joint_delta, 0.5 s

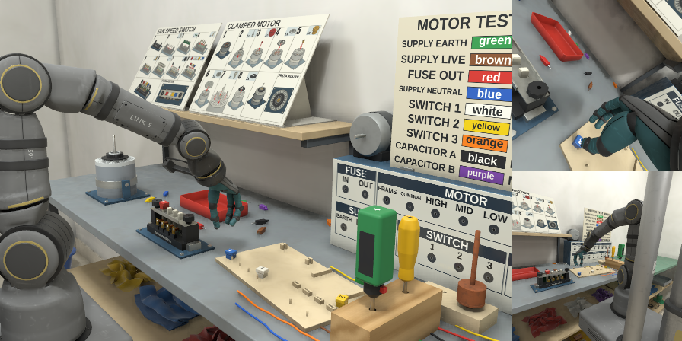R joints 31 -8 27 125 21 30 -28, 444 16 90, -5 0 -100, 99 15 -5, 25, tips 13 20 105, 20 59 105, 5 58 106. Torso joints 413. Base. Camera -135 -810 442, 61 76 -23, 78 -63 0

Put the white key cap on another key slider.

R556623354431608558166501t500501500i499500500m500500500 B500500500
